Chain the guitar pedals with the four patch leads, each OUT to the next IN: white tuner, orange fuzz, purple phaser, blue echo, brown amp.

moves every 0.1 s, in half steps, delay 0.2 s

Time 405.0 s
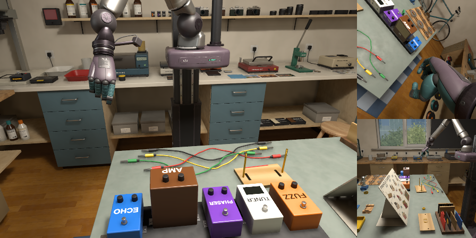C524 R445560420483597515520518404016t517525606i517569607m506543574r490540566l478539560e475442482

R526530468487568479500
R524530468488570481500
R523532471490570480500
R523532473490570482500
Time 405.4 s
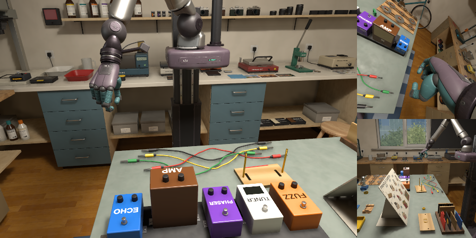C524 R451566414502600508478508403016t517525606i517569607m506543574r490540566l478539560e476444477

R522534476490570482500
R523534477491572484500
R521534478494572485500e481498517
R520536481495572487500e483500511
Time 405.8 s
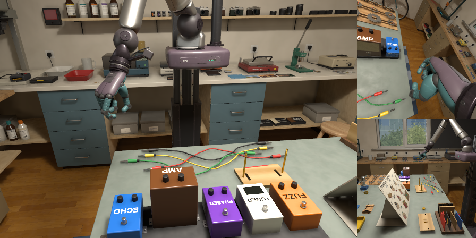C524 R455570411512599500446507416016t517525606i517569607m506543574r490540566l478539560e479446472

R521538483495572489500e486502508
R521540487496574491500
R522542491497574493500
R524542494496574495500
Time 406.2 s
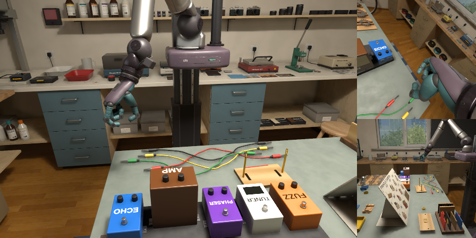C524 R459576409518598489417509445016t517525606i517569607m506543574r490540566l478539560e479450467

R526546496497572497500
R527546497497572499500
R529546501498572501500
R531546502499572503500
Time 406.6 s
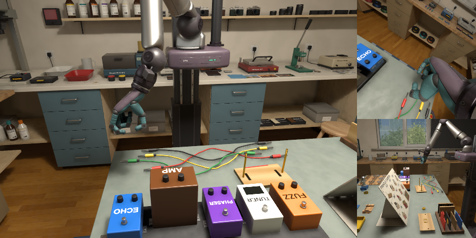C524 R463584408515597480402512485016t517525606i517569607m506543574r490540566l478539560e479457460

R533548506500572504500
R535548507500572506500
R538548508500572506500
R541546509501572508500
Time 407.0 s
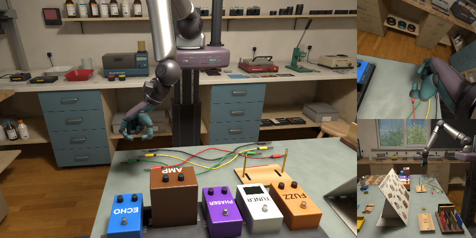C524 R468591409505596474405512527016t517525606i517569607m506543574r490540566l478539560e483465452

R541546511501572508500
R544544512501572508500
R544544512502572510500
R546542511504572509500
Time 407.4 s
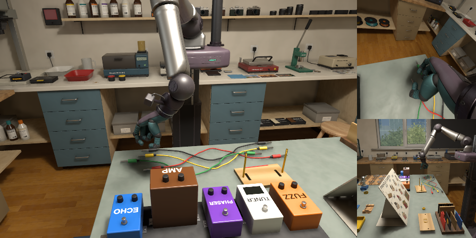C524 R475599412488596476428508569016t517525606i517569607m506543574r490540566l478539560e489479443

R546540511506570508500
R548544510506568508500
R544550508507562506500
R532554504504546505500
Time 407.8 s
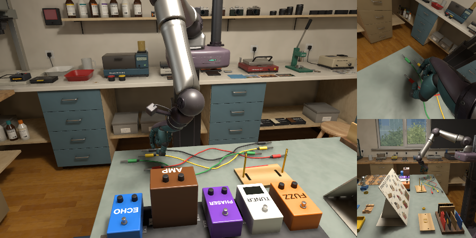C524 R481605415476596484458504590016t517525606i517569607m506543574r490540566l478539560e492487440

R516552498
R505540496
R500524494500502500500
hold
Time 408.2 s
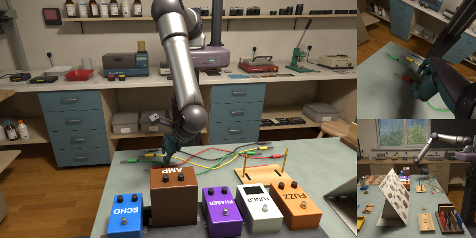C524 R487613418469595495486500599016t517525606i517569607m506543574r490540566l478539560e493499437

hold
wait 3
R500508489
hold
R500508489
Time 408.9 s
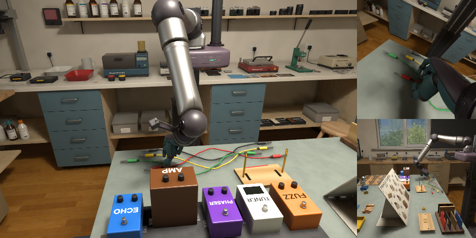C524 R487615418469595496487500599016t517525606i517569607m506543574r490540566l478539560e493501437

hold
hold
hold
R491516495
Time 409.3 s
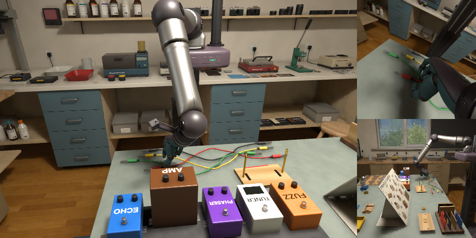C524 R487615417469595496487500599016t517525606i517569607m506543574r490540566l478539560e494502437

R482528499
R473542503500498500500
R469548504500496500500
R473548503
R480542500
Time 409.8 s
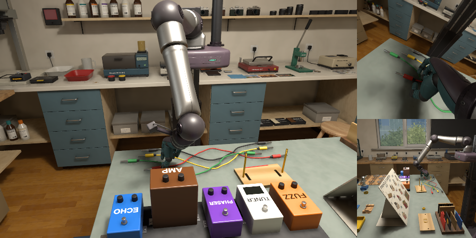C524 R485619418469595496487500599016t517525606i517569607m506543574r490540566l478539560e493504437

R490530496
hold
hold
hold
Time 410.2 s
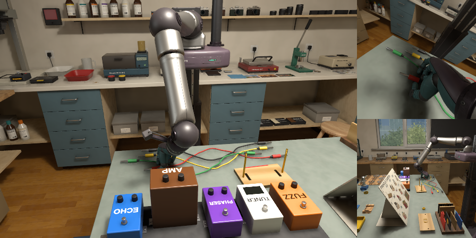C524 R481625419470595495485500599016t517525606i517569607m506543574r490540566l478539560e491509437

hold
R499510492
R499514492
R499518492
R500504496t500500501i500500501
